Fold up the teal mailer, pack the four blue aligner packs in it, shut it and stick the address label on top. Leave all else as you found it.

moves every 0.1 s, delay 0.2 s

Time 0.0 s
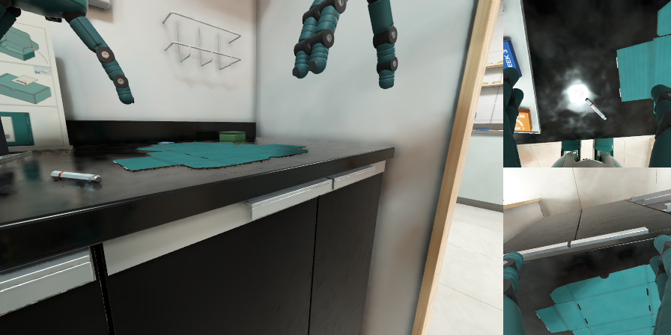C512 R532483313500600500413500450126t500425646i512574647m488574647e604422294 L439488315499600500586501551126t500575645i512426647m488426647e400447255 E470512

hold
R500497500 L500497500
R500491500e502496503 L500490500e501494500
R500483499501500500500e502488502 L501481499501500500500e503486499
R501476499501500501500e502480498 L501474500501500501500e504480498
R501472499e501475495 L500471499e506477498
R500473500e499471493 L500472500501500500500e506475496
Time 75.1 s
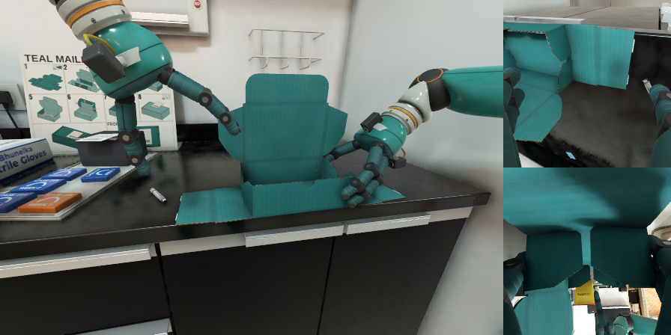C520 R538536337427567487517500402107t500438646i512562649m488562647e606497274 L477516320539589522410542491126t500571646i512428647m488427647e395486268 E497520

R501501484500502500500e516499488 L498503496500501497500t500502498i500500498m500500498
R500501484 L499503496499501496500t500499499i500502499m500502499
R500501489 L499503497499500496500t500497499i500504499m500503499
R500501495 L498503496499500497500t500496500i500504500m500504500
L497504496499500497500t500497500i500505500m500505500
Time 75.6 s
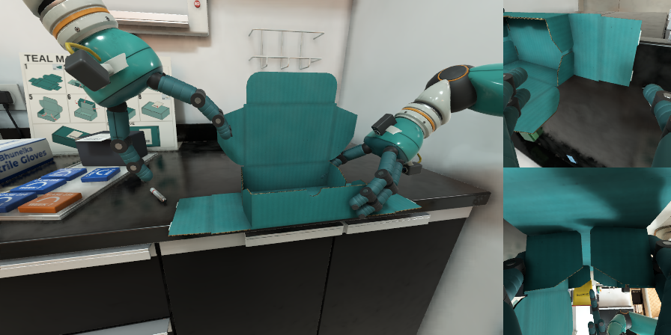C520 R539536329427567489515500401107t500438646i512562649m488562647e614497268 L477517318546586521413548491115t500567646i512434647m488434647e392489265 E497520

L498503497500500496500t500498500i500505500m500505500
L498503496500500496500t500498500i500505500m500505500
L498503496499500496500t500497500i500505500m500505500
L498503496499501496500i500505500m500505500
L498503497499501497500t500496500i500505500m500505500
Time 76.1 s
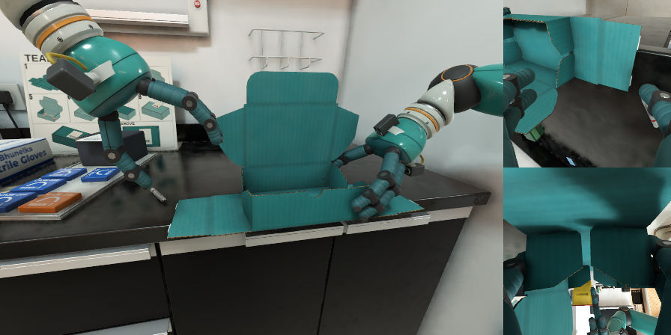C520 R539536328427567489515500401107t500438646i512562649m488562647e615497267 L476519316551584521416553491105t500562646i512441647m488440647e389492261 E497520

L498503497499500497500t500492500i500505500m500505500
L499503496500500496500t500496500i500504500m500505500
L499503495500500496500t500492500i500505500m500505500
L498503496499500497500t500498500i500504500m500505500
L498503497499500497500t500493500i500505500m500505500
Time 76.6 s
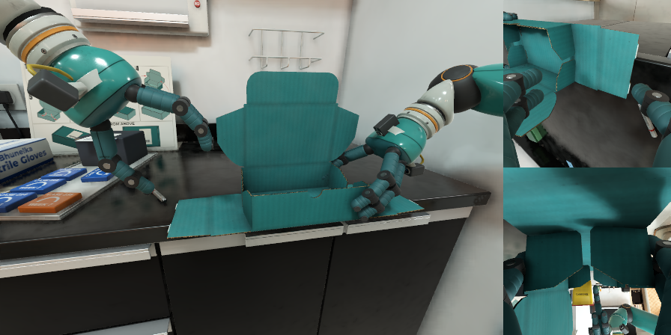C520 R539536328427567489515500401107t500438646i512562649m488562647e615497267 L475521314557580519420559491089t500555646i512449646m488448647e386494257 E497520

L498503497499500496500t500498499i500504500m500505500
L498503496499501496500t500498499i500505500m500505500
L498503496500501496500t500497500i500504500m500505500
L498503496500500497500i500505500m500505500
L498503496499500497500t500495500i500505500m500504500
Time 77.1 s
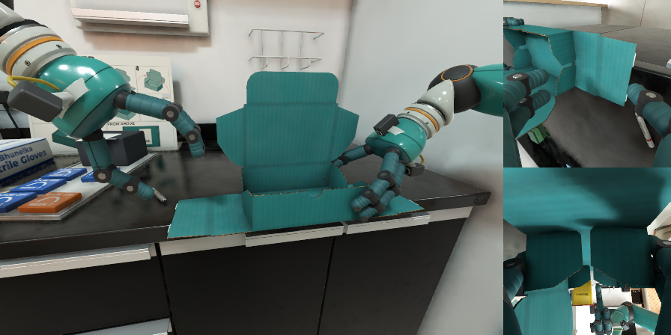C520 R539536328427567489515500401107t500438646i512562649m488562647e615497267 L474522312562576517424564490077t500549645i512455646m488455647e384497254 E497520

L498503497499500496500i500505500m500505500
L498503497499500496500t500496500i500504500m500504500
L498503496500500496500t500495500i500505500m500505500
L499503496500500497500t500494500i500505500m500505500
L498504496499501497500t500495500i500505500m500505500
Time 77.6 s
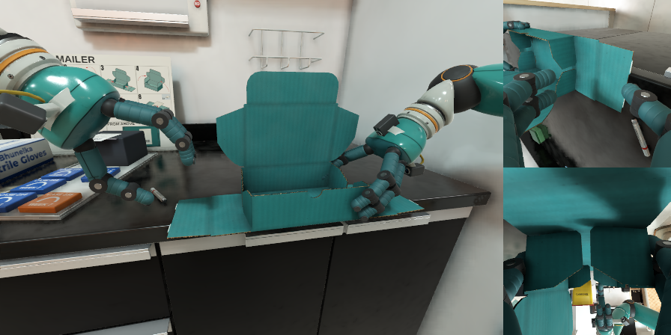C520 R539536328427567489515500401107t500438646i512562649m488562647e615497267 L473523310567572517429569490065t500543645i512462646m488462647e382499249 E497520

L498504496499501496500t500495500i500504500m500505500
L498504497499500496500t500495500i500505500m500505500
L498504496499500497500t500495500m500504500e496501493
L498504496500500497500t500495500i500505500m500505500
L499505496500500496500t500495500i500505500m500504500
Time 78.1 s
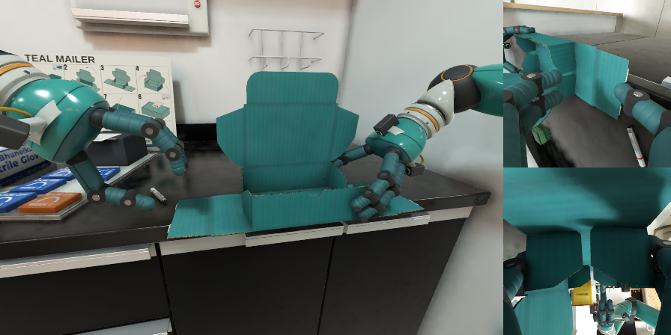C520 R539536328427567489515500401107t500438646i512562649m488562647e615497267 L472525308572568515433574489050t500535645i512468647m488469647e381502245 E497520

L499506496499500496500t500495500i500505500m500505500
L498507497499500496500t500495500i500505500m500504500
L498514497500501497500t500495500m500504500
L499524497500501498500t500499500i500501500m500501500
L500522498499500498500t500493498i500506499m500506499
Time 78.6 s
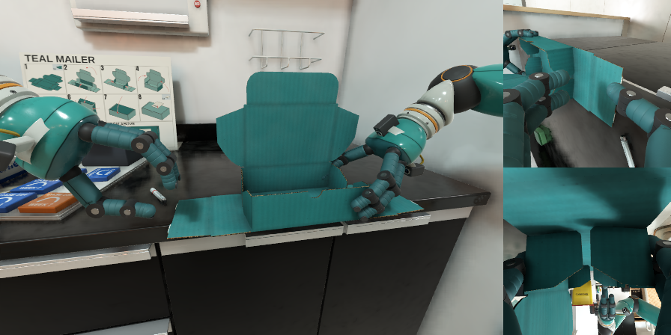C520 R539536328427567489515500401107t500438646i512562649m488562647e615497267 L471529305576563515438578489036t500528645i512475647m488475647e379505241 E497520

L500511500t500499500i500501500m500501500
Lt500493499i500505499m500505499
Lt500501501i500498500m500499500
hold
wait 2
L499500499
